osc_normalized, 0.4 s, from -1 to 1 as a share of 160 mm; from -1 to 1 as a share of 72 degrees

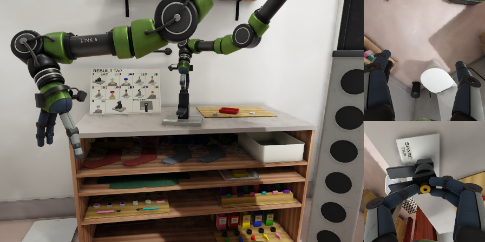R 632 -194 170, -1 0 -100, 43 -90 0, 18, tips 0 -18 128, 12 17 130, -12 17 130. L 443 593 129, 0 0 -100, -100 0 0, 126, tips 0 75 145, 12 -74 147, -12 -74 147. Base. Camera -142 906 344, 56 -79 -24, -81 -58 1

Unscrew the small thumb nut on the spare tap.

[0.000, 0.001, 0.003, 0.000, 0.000, -0.313, 0.73, 0.000, 0.012, 0.009, 0.000, -0.010, 0.005, 0.000, -0.014, 0.001, 0.000, 0.000, 0.000, 0.000, 0.000, 0.000, -1.00, 0.000, 0.000, 0.000, 0.000, 0.000, 0.000, 0.000, 0.000, 0.000, 0.000, 0.000, 0.000]
